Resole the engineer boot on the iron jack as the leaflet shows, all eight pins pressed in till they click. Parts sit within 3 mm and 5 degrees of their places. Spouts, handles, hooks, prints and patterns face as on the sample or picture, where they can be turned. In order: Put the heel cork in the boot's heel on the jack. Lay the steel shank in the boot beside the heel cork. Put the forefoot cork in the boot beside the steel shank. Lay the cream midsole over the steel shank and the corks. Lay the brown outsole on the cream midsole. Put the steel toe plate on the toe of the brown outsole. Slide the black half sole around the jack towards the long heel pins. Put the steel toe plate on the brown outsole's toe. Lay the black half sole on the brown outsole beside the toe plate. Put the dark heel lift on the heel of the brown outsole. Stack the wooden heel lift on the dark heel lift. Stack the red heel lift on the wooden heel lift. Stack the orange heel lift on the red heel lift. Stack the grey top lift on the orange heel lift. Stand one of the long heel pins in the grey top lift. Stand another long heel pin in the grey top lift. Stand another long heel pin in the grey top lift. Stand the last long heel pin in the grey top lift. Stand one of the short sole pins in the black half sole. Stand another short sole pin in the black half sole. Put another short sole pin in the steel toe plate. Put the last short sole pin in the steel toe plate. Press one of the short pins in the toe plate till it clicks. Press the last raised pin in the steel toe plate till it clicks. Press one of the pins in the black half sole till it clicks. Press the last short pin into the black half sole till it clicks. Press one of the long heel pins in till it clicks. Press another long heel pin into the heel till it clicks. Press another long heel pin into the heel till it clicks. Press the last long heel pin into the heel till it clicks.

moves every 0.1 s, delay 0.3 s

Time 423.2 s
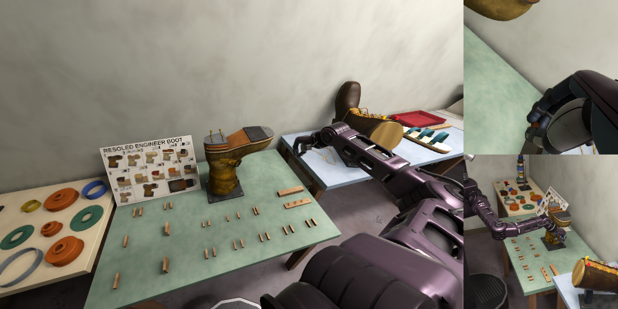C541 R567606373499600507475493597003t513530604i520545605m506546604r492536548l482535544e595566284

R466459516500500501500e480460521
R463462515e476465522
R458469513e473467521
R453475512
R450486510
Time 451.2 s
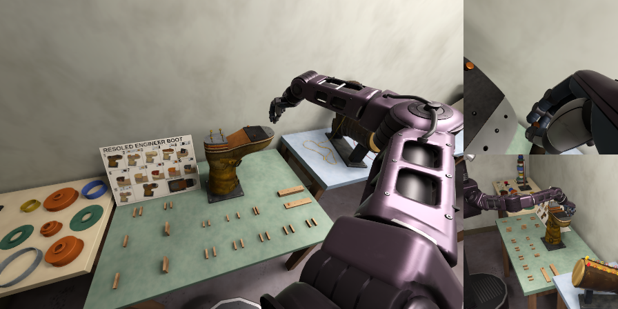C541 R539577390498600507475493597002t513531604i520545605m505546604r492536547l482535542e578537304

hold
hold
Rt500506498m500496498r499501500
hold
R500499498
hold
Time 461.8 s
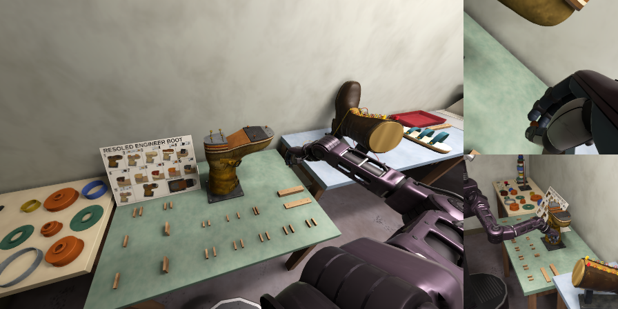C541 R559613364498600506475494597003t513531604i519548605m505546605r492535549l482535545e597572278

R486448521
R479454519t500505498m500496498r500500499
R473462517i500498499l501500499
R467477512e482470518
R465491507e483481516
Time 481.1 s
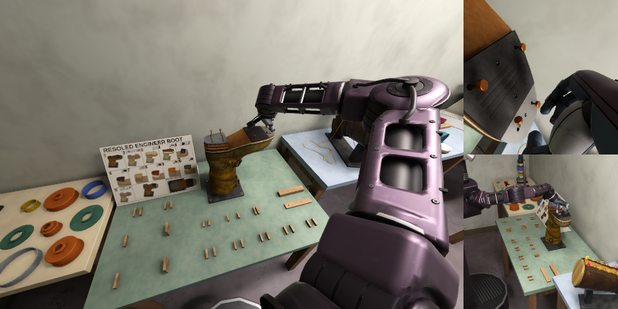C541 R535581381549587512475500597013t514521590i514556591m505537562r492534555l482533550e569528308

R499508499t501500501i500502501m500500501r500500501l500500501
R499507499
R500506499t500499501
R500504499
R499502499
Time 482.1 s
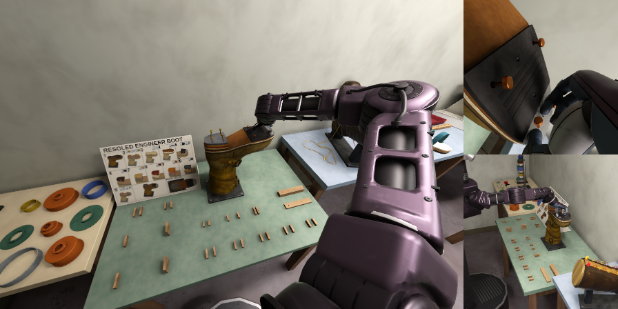C541 R535587381549587512475500597011t514523591i515556591m505536562r492534556l482533550e568530309

hold
Ri501495500
hold
Rt500496500i500496501
Ri500496501
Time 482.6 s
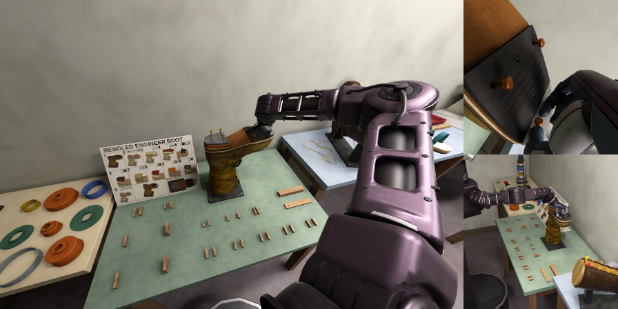C541 R535587381549587512475500597004t514527591i515552591m505536562r492534556l482533550e568530309

Ri500496501
Ri500495500
Rt500501500i500499500
Rt501504499i501498499m500500499r500500499l501500499
Rt501507498i501496498m500500497r500500497l501500498
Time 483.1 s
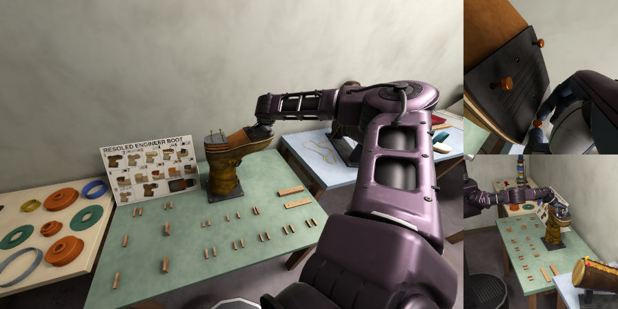C541 R535587381549587512475500597004t514524590i515547592m505536562r492534556l482533550e568530309

Rt501505498
Rt501505498i501495498m500500497l501500498
Rm500500497r500500498l501500498
Rr500500498
Ri500496498m500500497r500500498l500500498
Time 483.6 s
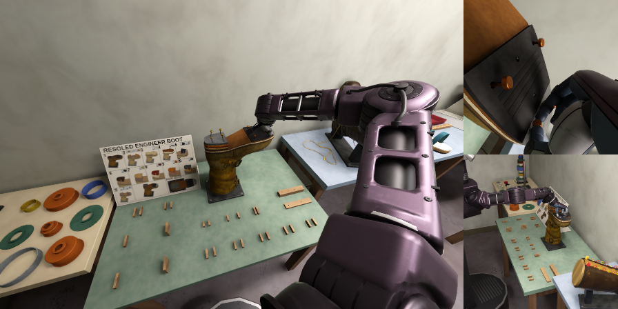C541 R535587381549587512475500597001t514527590i516544591m505537560r492534554l482533549e568530309

hold
Rm500500497r500500498l500500498
hold
R500500499500500501500
R500499499499500503500m500501499r500501498l500501498
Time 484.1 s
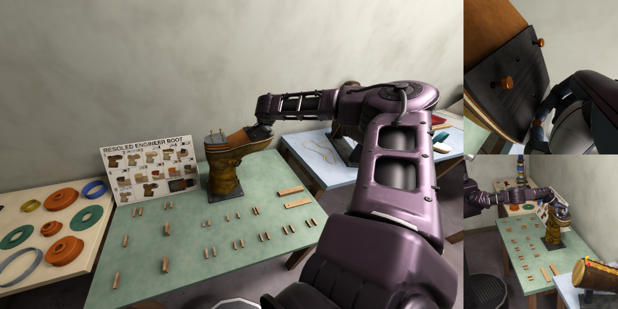C541 R535587381549587512475500597001t514527590i517544591m505537556r492533551l483533546e568530309

R500498500498500506500
R501497500498500508500t500503499i500497499l500501499
R501496500498500512500t500502500i500498500m500500501r499501500
R501496499497500515500i500498499m500500502r499501501l500500501
R502497499496500517500m500499503r500501502l500500502
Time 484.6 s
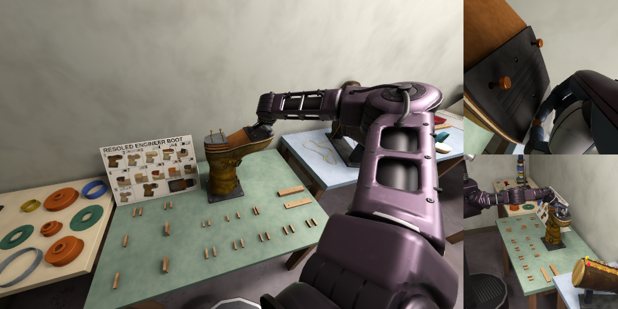C541 R535587381545589511475501597001t515527590i516544591m505537553r492534549l482534544e570531308

R502498499495500519500r500500502
R502498500495500520500
R503498500495500520500
R502498500496500520500
R502499500496500519500
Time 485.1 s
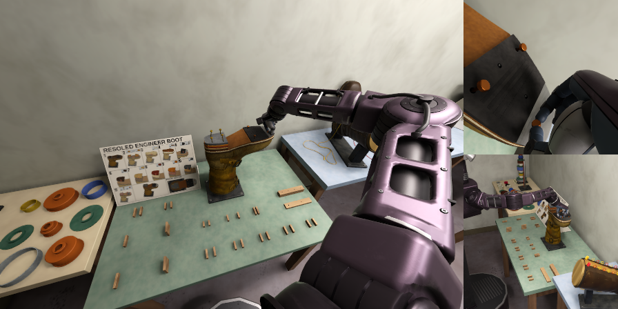C541 R535586381519598505475500597001t514526591i516544591m505537556r492535550l482534545e576535305

R502499500495500519500
R503499500495500520500
R502500499496500520500
R502500499496500519500
R502500499495500519500
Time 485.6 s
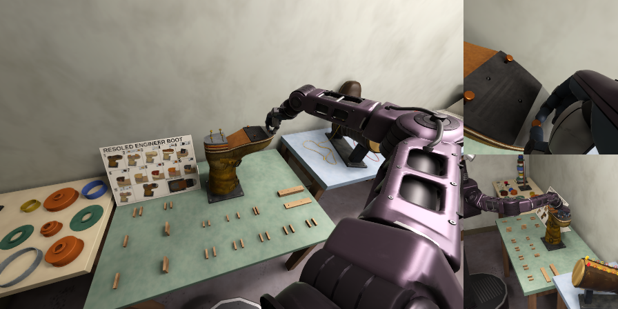C541 R536586381484599497475499597001t514526591i516544591m505536556r492535550l482534545e582541301

R502500500495500518500
R502500500496500516500
R501500500497500514500e499502502
R500500499498500510500
R500499499499500506500
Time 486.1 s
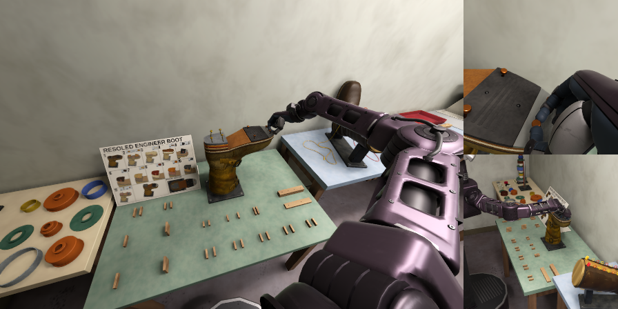C541 R536586381451587489476499597001t514526591i516544591m505536556r492535550l482534545e584547300

R500500498499500503500
hold
R499499499
hold
hold
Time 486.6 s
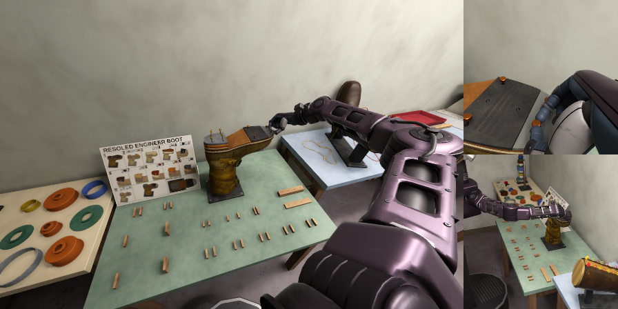C541 R536586381438577486476498597001t514526591i516544591m505536556r492535550l482534545e584548300

hold
hold
R499499497
hold
R499500498
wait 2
R499499499
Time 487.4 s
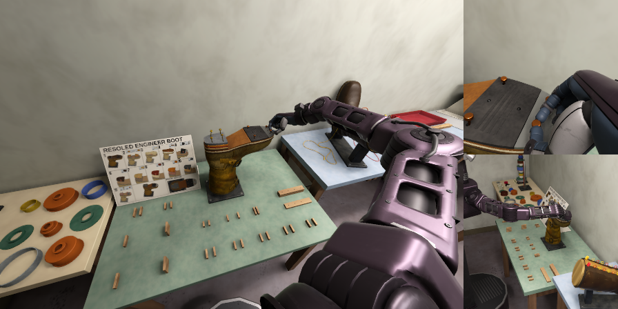C541 R536585381438577486476498597001t514526591i516544591m505536556r492535550l482534545e585548300

hold
R498499499
R498500500
R499502500
R500503499
R499503499
R499502498
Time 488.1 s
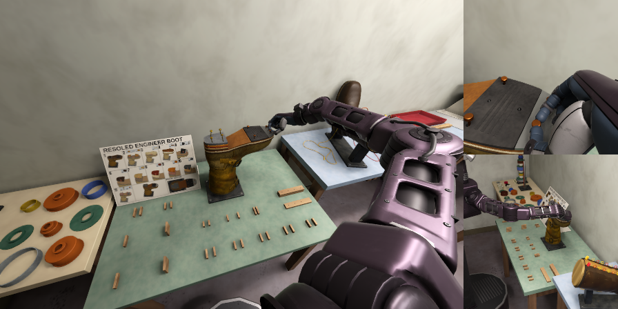C541 R536586381438577486476498597001t514526591i516544591m505536556r492535550l482534545e584548300

hold
hold
hold
Rt500501500i500499500
Rt499500500i500500501
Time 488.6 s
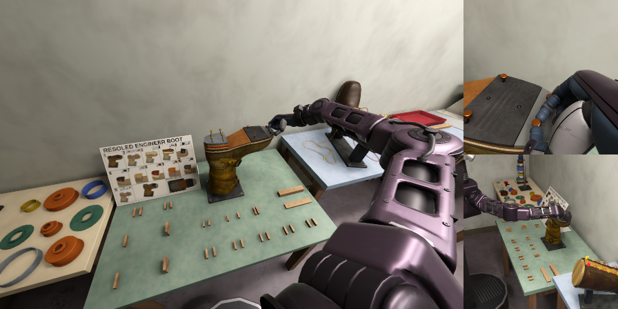C541 R536587381438577486476498597001t514526591i516544591m505536556r492535550l482534545e584548300

Rt500498500i500502500
Rt500496500i500504500
Rt500494501i499510500m500500502r500500501l500500501
Rt500497500m500500504r500499502l500499502
Rt500502499m500500504r500499503l500499503
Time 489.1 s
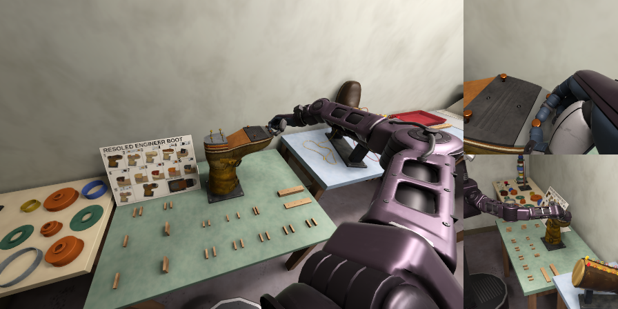C541 R536587381438577486476498597003t514525591i516545591m505536556r492535550l482534545e584548300

Rm500500504l501499503
Rr500500502
Rt500501500r500500502
Rl500500501
hold
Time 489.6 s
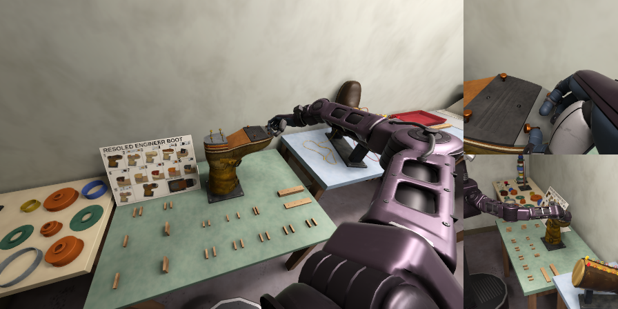C541 R536587381438577486476498597009t514524590i515555591m505536561r492534553l482533549e584548300

hold
R499494499501499497500
R499489499502498494500
R498490498505497489500
R497494498507496485500
R497497498508496483500
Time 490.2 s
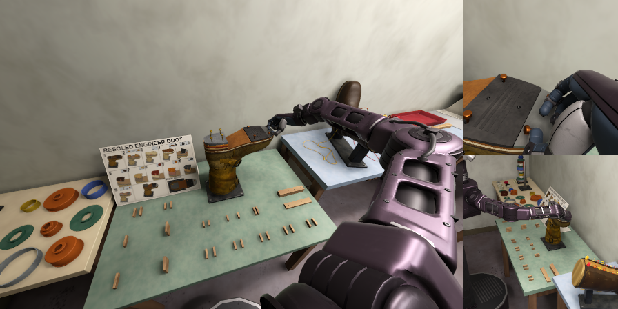C541 R536586381440579486475498597009t514524590i515555592m505536562r492534555l482533550e584548300

R497498498508495483500
R497498497508495482500
R497498497508495482500
R497498497508495482500
R497499497508495482500
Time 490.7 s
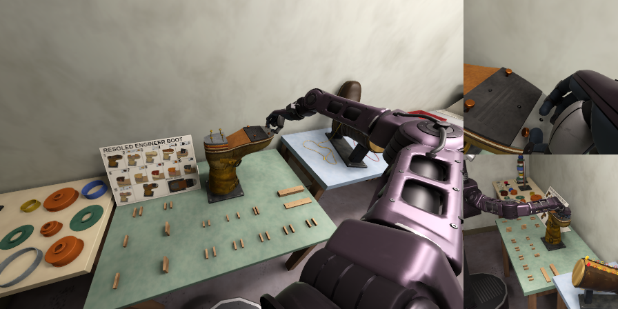C541 R536584381465593493467494594009t514524590i515555592m505536562r492534555l482533550e584544300

R497499497508495482500
R497500497508496482500
R497500497508496482500
R497500498508495482500
R497500498507495482500
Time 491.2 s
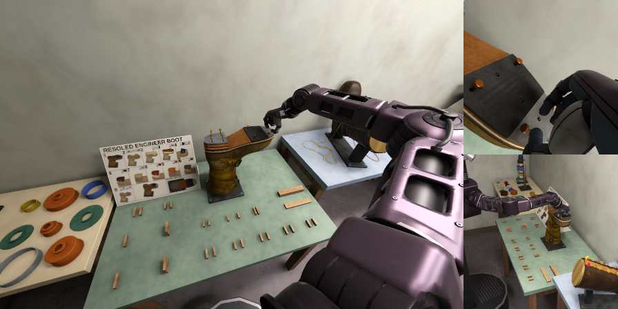C541 R536584380496600506457493590009t514524590i515555592m505536562r492534555l482533550e583539300

R497500497507495482500
R497500497508495483500
R497501497507496484500
R498501498506497487500
R498500498504497491500
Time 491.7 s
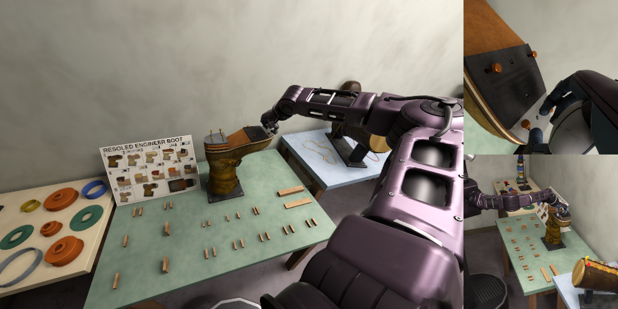C541 R536584380527594520447497585009t514524590i515555592m505536562r492534555l482533550e580534301

hold
hold
hold
R500501499501496500500
R500502498501492500500
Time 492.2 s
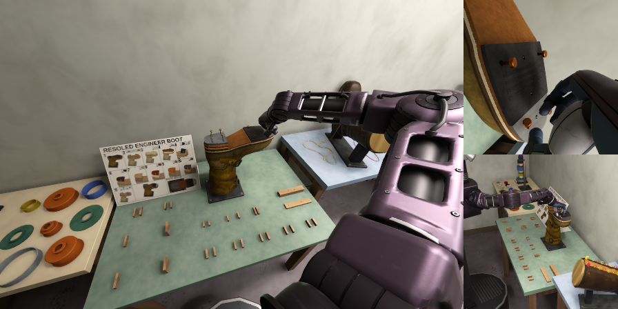C541 R536584380541587528443500582009t514524590i515555592m505536562r492534555l482533550e578532302

R500503498501490501500
R500504498501490501500
R500506498501493501500
R499506498501496500500
R499503499
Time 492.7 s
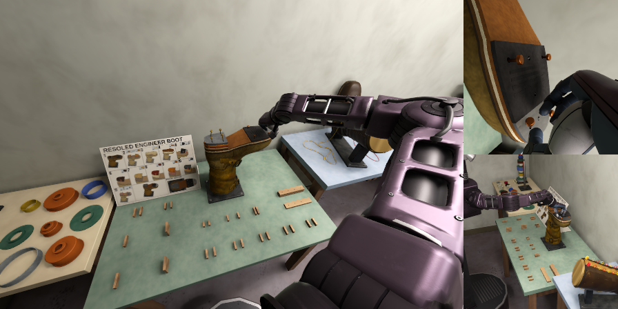C541 R536585380537587534435498576009t514524590i515555592m505536562r492534555l482533550e580534301

hold
hold
hold
hold
hold
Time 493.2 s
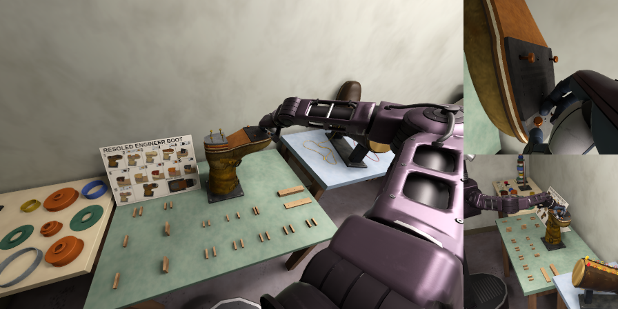C541 R536587379535586536431498572009t514524590i515555591m505536562r492534555l482533550e582537300

Rt500504500i500495500
R499500499
Rt500504500i500495500
Ri500495500
Ri500495500
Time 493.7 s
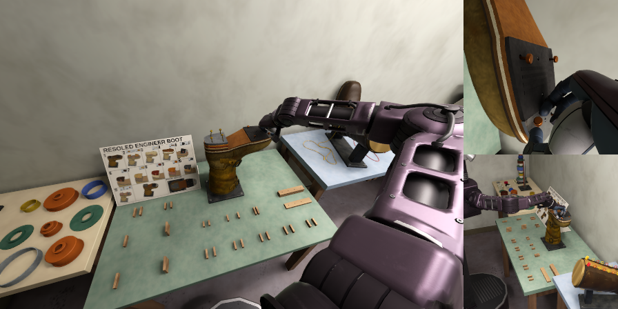C541 R536587379535586536431498572006t514526590i515552592m505536562r492534555l482533550e582537300

Rt500501500i500495500
Rt500500499i500499499
R500501500t501503498i501497498m500500498r500500499l500501499
Rt501504497i501497497m500500497r500500497l501500498
Rt501505498i501495498
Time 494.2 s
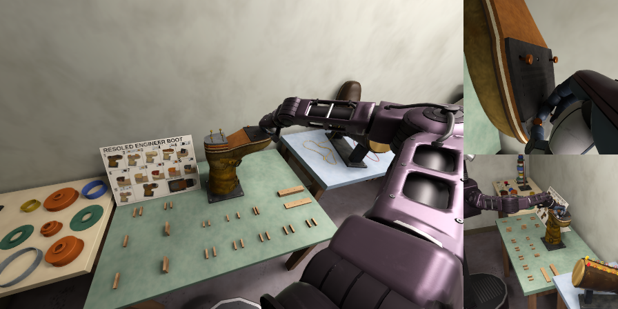C541 R536587380535586536431498572001t514528591i515547592m505536562r492534555l482533550e582537300

R499500499m500500497l501500498
Rt500503500i500497500m500500497r500500498l501500498
Rt500502500i500498500r500500498l500500498
Ri500498499m500500498r500500498
Rt501504498m500501498r500501498l500501499
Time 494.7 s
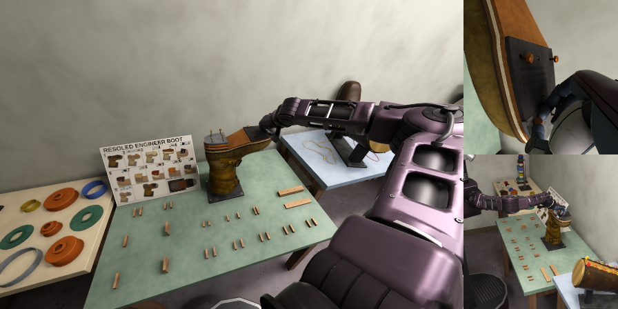C541 R536587380535586536431498572000t514529590i516546591m506536558r492534552l483533547e582537300

Ri500497498l500501499
Rt501505498i501496498m500501498r500501498l500501498
R499498499499501501500t501505498
R499497499498502504500t501503499i501497499l500501499
R499496500496503506500r500501500
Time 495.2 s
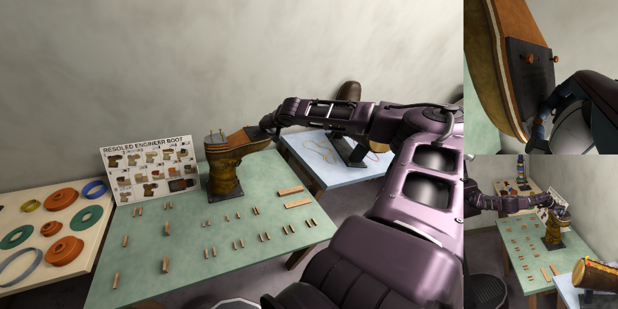C541 R536587380535586536431498572000t514529590i516546591m506537555r492534550l482534545e582537300

R499496500494504509500t501502500i500498500m500499501l500500501
R499497500493505511500m500499502r500500501
R500497501492506512500i500498499r500500502
R501498501491507512500t500503499i500497499m500500502l501499501
R500498501491507513500
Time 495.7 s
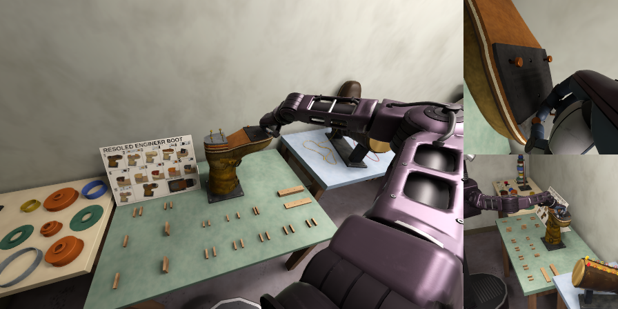C541 R536586379527592528435496576000t515529590i516546592m506537554r492535549l482534544e582536300

R501498501490507515500
R501498501490507515500t500504499i501496498
R502498501490508515500
R502499501490508515500
R502499501490508515500
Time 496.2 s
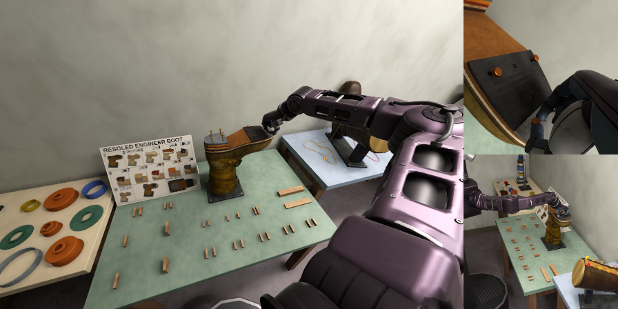C541 R536586380506599510446494584000t515529591i515546592m506537557r492535551l482533546e582537300

R502500500490507515500
R501499501490507515500
R501499501491507514500
R501499500491507514500
R502500500491507513500
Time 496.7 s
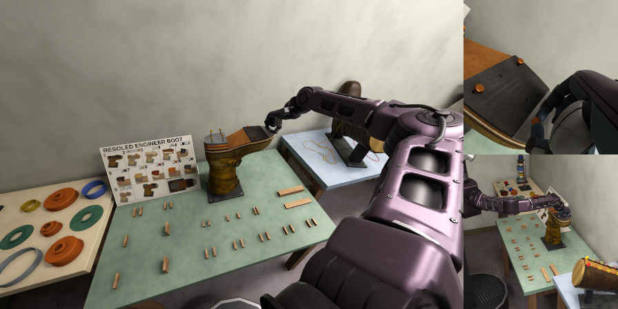C541 R536586380479598493459497591000t514530591i516546592m506537557r492535551l482533546e582539301

R502500500491506513500
R501500500492506512500
R501500500493505511500
R501500500494504508500
R500500499496503506500
